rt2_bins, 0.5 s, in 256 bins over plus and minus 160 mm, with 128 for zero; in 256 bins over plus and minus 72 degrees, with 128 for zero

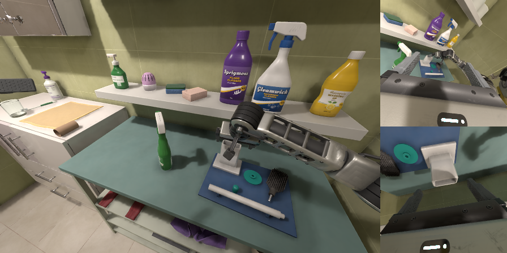R 540 -143 177, 55 -12 -83, 27 96 4, 110. L 299 253 470, 60 -79 -11, -70 -59 40, 110. Base. Camera 129 5 513, 84 4 -55, 5 -100 0

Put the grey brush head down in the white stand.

0 136 133 112 124 125 117 0 128 128 128 128 128 128 0 128 128 128
